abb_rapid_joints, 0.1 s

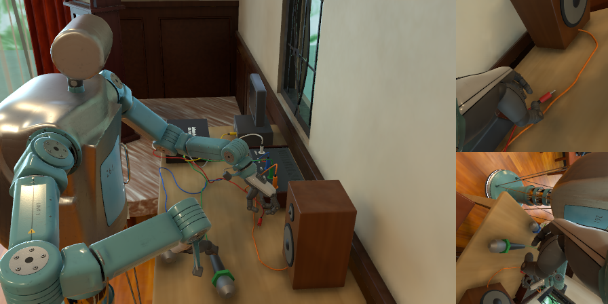R joints 59 76 -55 119 -65 69 41, 405 -245 178, 56 47 -68, -82 44 -37, 10, tips 17 29 107, 18 65 107, 7 43 74. L joints 41 25 -40 90 32 -65 26, 563 131 23, -4 -13 -99, -97 26 0, 11, tips 18 -28 106, 18 -66 108, 6 -43 74. Torso joints 302. Base. Camera 462 -1061 862, -1 89 -46, 100 1 1
T_ROB_R: MoveAbsJ [59.1,76.2,-55.2,118.9,-64.8,69.2,40.5], vmax, fine, tool0;
T_ROB_R: g_MoveTo 9.6;
T_ROB_R: Set_thumb [17.5,29.4,106.6];
T_ROB_R: Set_index [17.6,64.6,107.4];
T_ROB_R: Set_middle [6.6,43.3,74.5];
T_ROB_L: MoveAbsJ [41.2,24.9,-40.3,90.5,31.9,-65.0,25.9], vmax, fine, tool0;
T_ROB_L: g_MoveTo 11.5;
T_ROB_L: Set_thumb [17.6,-28.2,106.3];
T_ROB_L: Set_index [17.8,-65.9,108.0];
T_ROB_L: Set_middle [6.3,-43.4,73.9];
Set_torso [302.4];
Set_base [0.0,0.0,0.0];

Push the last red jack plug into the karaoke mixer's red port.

T_ROB_R: g_MoveTo 9.9;
T_ROB_R: Set_thumb [17.5,28.6,106.3];
T_ROB_R: Set_index [17.5,64.9,107.4];
T_ROB_R: Set_middle [6.6,43.4,74.6];
T_ROB_L: MoveAbsJ [41.0,24.4,-40.5,90.3,31.2,-64.8,26.2], vmax, fine, tool0;
T_ROB_L: g_MoveTo 11.2;
T_ROB_L: Set_thumb [17.5,-27.9,106.2];
T_ROB_L: Set_index [17.8,-65.7,108.0];
T_ROB_L: Set_middle [6.3,-43.5,74.1];
Set_base [0.0,-0.1,0.0];
